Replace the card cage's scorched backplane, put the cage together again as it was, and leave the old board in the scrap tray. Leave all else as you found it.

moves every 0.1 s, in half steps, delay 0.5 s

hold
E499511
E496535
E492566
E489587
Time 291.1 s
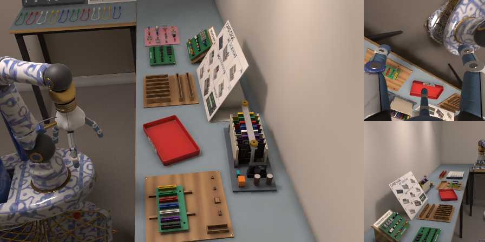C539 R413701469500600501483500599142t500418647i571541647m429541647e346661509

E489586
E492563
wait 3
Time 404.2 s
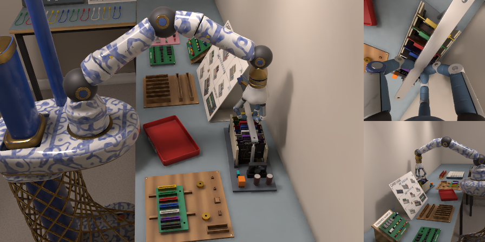C539 R559715516499600500600501501013t500470633i506504632m494504632e483628530

R433514420501498506500
R435518422501498506500
R435520422499496506500
R435522422499498506500e497492472
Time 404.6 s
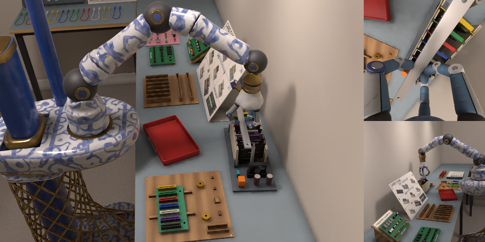C539 R548715503496600501600504504013t500470633i506504632m494504632e479620524

R437524422501498506500
R437528424501498506500
R437534424499496506500
R438538426499496506500
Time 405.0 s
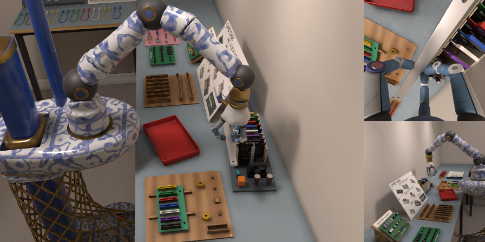C539 R534718487492600502600507505013t500470633i506504632m494504632e476615517

R442544429501498506500
R446552433502498504500
R455564446500498504500
R465574461500498504500
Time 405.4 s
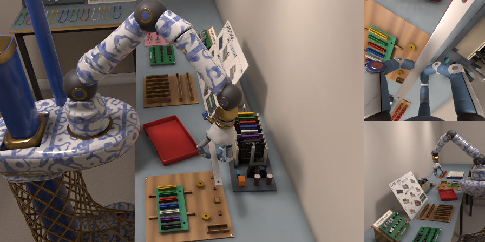C539 R521724471489599503599511508013t500470633i506504632m494504632e476615509

R482570478500498504500
R493558493e525540488
R500542502
R500530500
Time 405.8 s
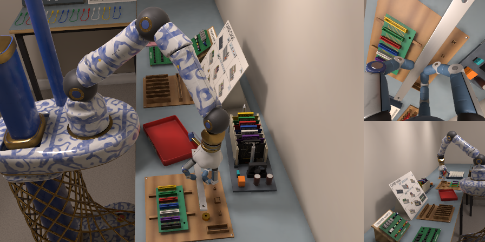C539 R509734456485599503599514510013t500470633i506504632m494504632e479620499

R500514500
hold
hold
R500500500
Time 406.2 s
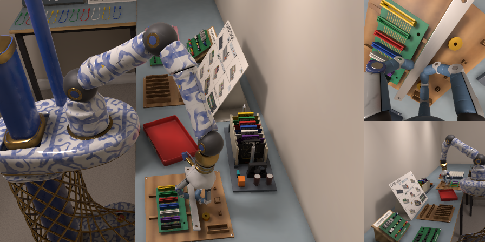C539 R505748452483598503598517511013t500470633i506504632m494504632e484628495

Rt500507497i491494493m509494493
Rt500502499i497498498m503498498
Rt500500501i501500500m499500500
Rt500499502i501501500m499501500
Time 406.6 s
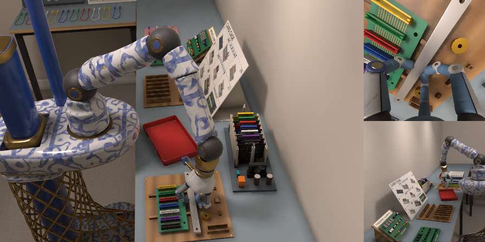C539 R506751452483599503598516511013t500470633i506504632m495504632e485629495

Rt500499503i502501500m499501500
Rm498501499
R500498500t500495507i506503500m494503500
Rt500490510i514508500m486508500
Ri518510500m482510500
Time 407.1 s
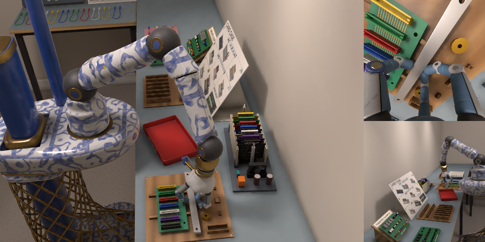C539 R506751452483599503598516511016t500468634i507504632m493504632e485629495

Rt500493504m486508500
Ri508505501
Rt500498500m496502501
Rt500500498
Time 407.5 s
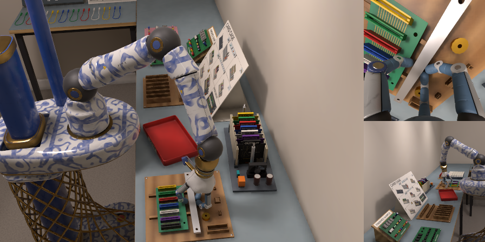C539 R506751452483599503598516511029t500463642i513508632m487508632e485629495

Rt500501497i501500500
Rt500500498
Rt500499499
Rt500498503
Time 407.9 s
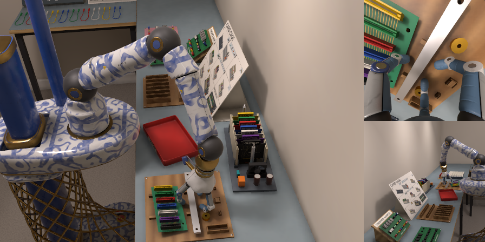C539 R506751452483599503598517511053t500458645i527516633m473516632e485629495

hold
R500490500
R500462500
R502438502500498498500
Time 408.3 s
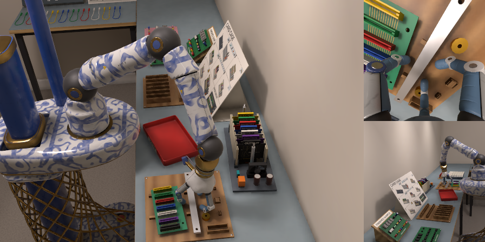C539 R506751452483599503598516511054t500459642i527516633m473516633e485629495

R507438507500490496500t500502499
R517454516503482492500t500503497
R530476525503476490500t500502496
R535492531501472488500t500502496
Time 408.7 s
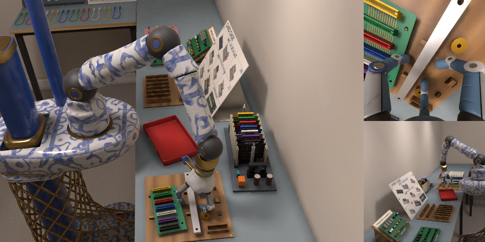C539 R506748452483599503598516511055t500457646i527516633m472516633e484627496

R539504534501470488500t500503496
R537510533501470486500t500504495
R534512529499470486500t500504495
R526510524499474488500t500504495
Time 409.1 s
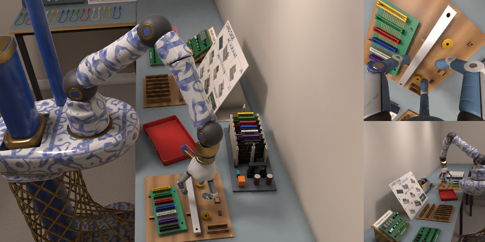C539 R509738455488599502597511522053t500460643i527516633m472516633e479619498

R515506513t500503496
R504502504500496498500
R500500500
hold
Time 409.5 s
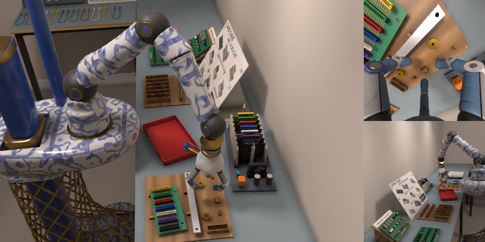C539 R517739462497600501591502542050t500465637i528516633m472516633e478618499

Rt500500501i501501501
Rt500492507i507504507m493504507
Rt500480513i522513514m478513514
Rt500463513i534520513m466520513
Rt500463506i530518506m469518506
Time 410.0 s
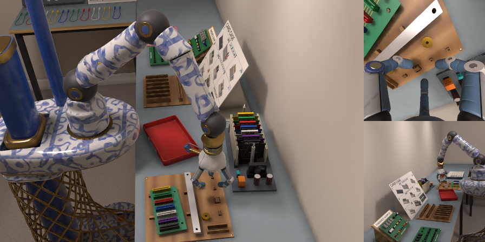C539 R519740463500600500588500548048t500468633i528516633m472516633e478618499

Rt500473500i522513500m478513500
Rt500487498
hold
hold
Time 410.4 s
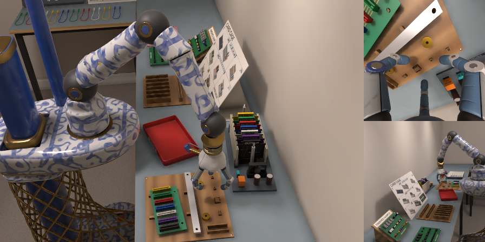C539 R519740463500600500588500548096t500445647i549528647m451528647e478618499

R500476500t500508500i497498500m503498500
R500454500t500514500i492495500m508495500e480476516
R500440500t500512500i491494500m509494500e476472518
R502440502500496500500t500508500i491495499m509495499e474472516
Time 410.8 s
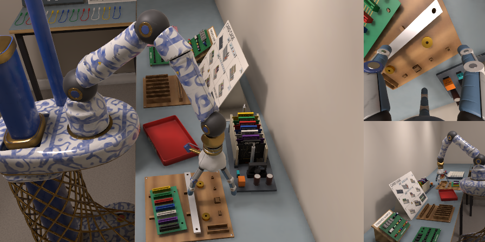C539 R519740463500600500588500548142t500419647i571541647m429541647e478618499

R511446509500486500500t500505500i491495499m509495499
R522456518500474500500t500504500i491495500m509495500
R534466527500468500500t500504500i490494500m510494500
R538470529500468500500t500505500i490494500m511494500
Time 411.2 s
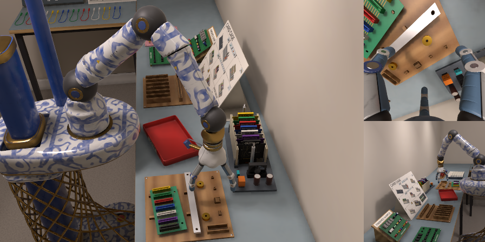C539 R519733464500600500588500548127t500431647i563537647m437536647e474614501

R539474534500470500500t500507500i490494500m510494500
R539476534500472500500t500508500i490494500m510494500
R541478534500474500500t500508500i490494500m510494500
R541478534500474500500t500508500i490494500m510494500
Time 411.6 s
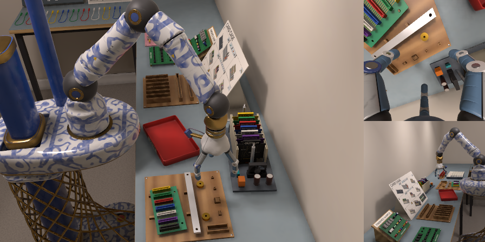C539 R523723467500600500579500561106t500437647i552530647m448530647e471610503

R541478534500474500500t500508500i489494500m510494500
R541480536502472500500t500509500i489494500m511494500
R541484536502472500500t500512500i489494500m511494500
R541486536500474500500t500512500i489494500m511494500
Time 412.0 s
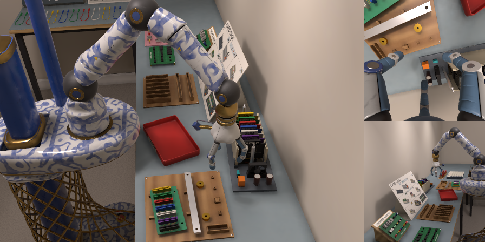C539 R531718474500600500565500576080t500446647i540523647m461523647e471610506

R543486536500474498500t500513500i489494500m511494500
R543486536500472498500t500513500i495497500m505497500
R543490536500470500500t500513500i495497500m505497500
R543494536500470500500t500505499i497498499m502498499
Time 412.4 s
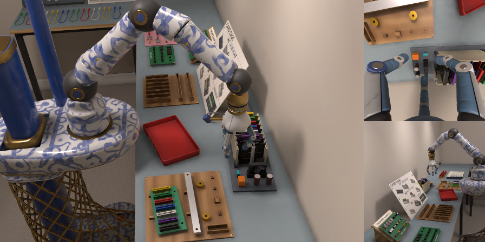C539 R540714481500600500549500587053t500458647i527516647m473515647e474613507

R545500538502470500500t500504498i491495497m509495497
R543506536502468498500t500503500i499499500m501499500
R536522529500468498500t500504501
R526534522500470498500t500503501
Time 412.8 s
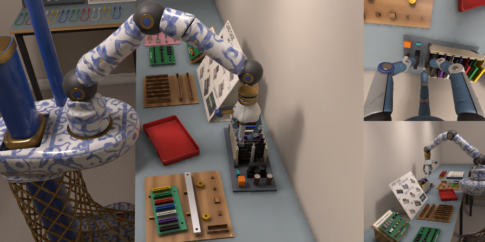C539 R549711489500600500530500595028t500475647i518511647m482510647e477616509

R515532513500480500500t500502500
R504522504
R500510500
hold
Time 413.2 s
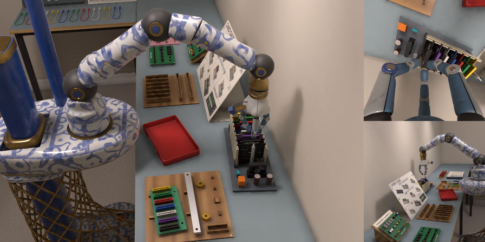C539 R557712496500600500508500600019t500480647i514508646m486508646e482623509

hold
hold
R498512500
R498524500500502498500t500503500i497498500m503499500e503506506
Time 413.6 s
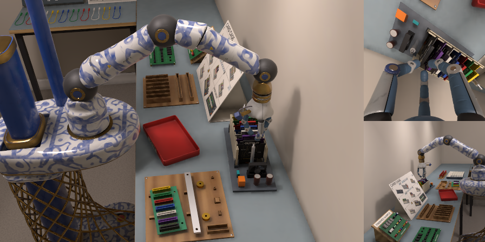C539 R559718498500600500499500600020t500482647i515509647m485509647e485626509

R498528500t500505500i495497500m505498500e505508507
R498524500t500505500m505497500e506508505
R498514500t500505500i496498500m504497500
Rt500503498i496497497m504497497
R500502500t500507496i492494495m508495495
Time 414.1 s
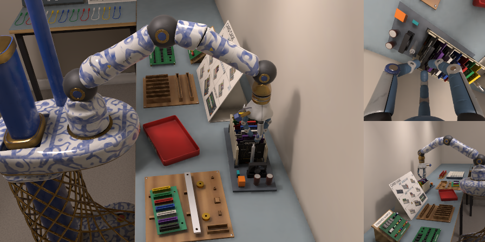C539 R559720497500600500499500600018t500482647i515508647m485508647e485627510

Rt500510494i489492492m511493492
R500494498i491493494m508493494
R500470500t500510495i493492495m506493496
R500442500
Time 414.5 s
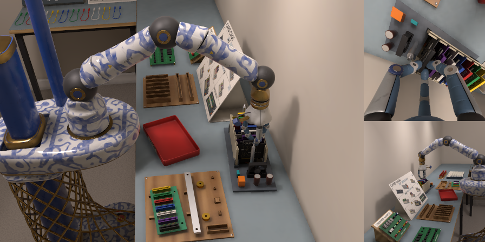C539 R559723497501600500500500600010t500486647i510507647m490507647e486628510

R500414500t500509496
R498400502
R491406515i494491495m505492496
R481424534i491493495m508493495
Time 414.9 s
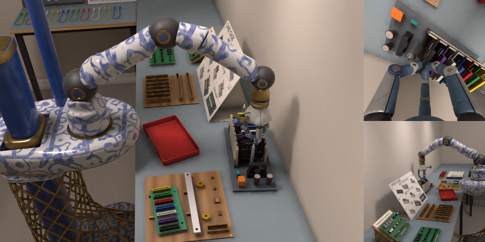C539 R559721497500600500500500600005t500487646i507506645m493506644e485627510

R464444561498498502500
R450458582
R441472593498498502500
R439482595
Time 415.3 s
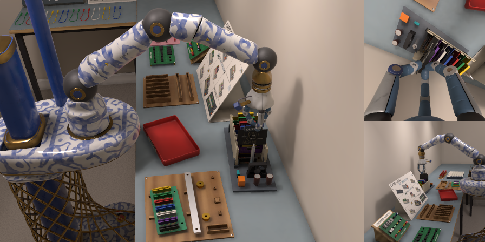C539 R558703498501600500500500600005t500486646i507506645m493506645e480620511

R439490597500498502500
R437494597
R439498597498498502500e456476540
R439502597
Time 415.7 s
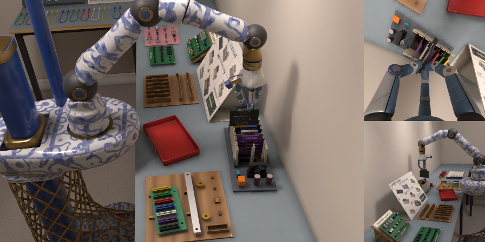C539 R549693514501600499499501600005t500486646i506506645m493506645e470610518

R439506599
R439506597500498500500
R439508597
R439508597500498502500
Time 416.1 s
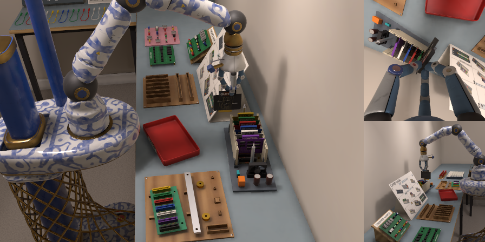C539 R536692534500600498498502600005t500486646i506506645m493506645e460603525

R439510597
R439512595500498502500
R439514595
R439516597500498500500
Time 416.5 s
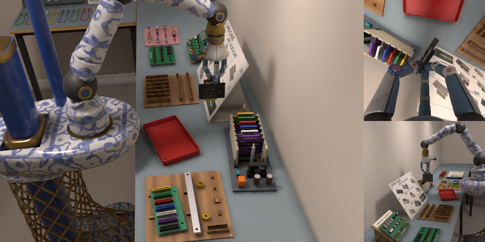C539 R524694554501600497497503600005t500486646i506506645m493506645e453600531

R441516597
R441516595
R439518595498500502500e486518549
R439520595498498502500e485522553
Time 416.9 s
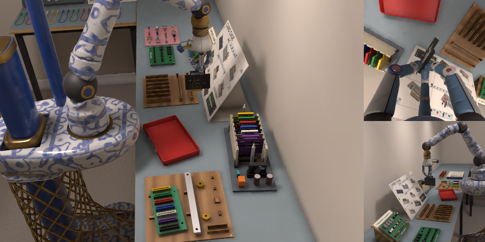C539 R511696575500600496495504600005t500486646i506506645m493506645e448600538

R439520595
R441520593
R441522593500498500500
R441526595
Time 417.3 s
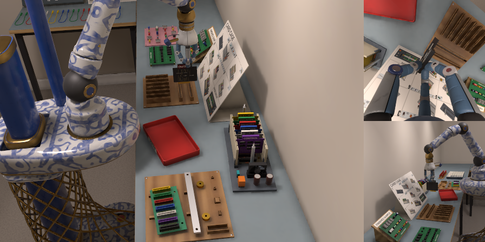C539 R498700595500600495495505600004t500486646i506506645m493506645e446603547

R441528593
R441528593
R442530591500498500500
R446534588
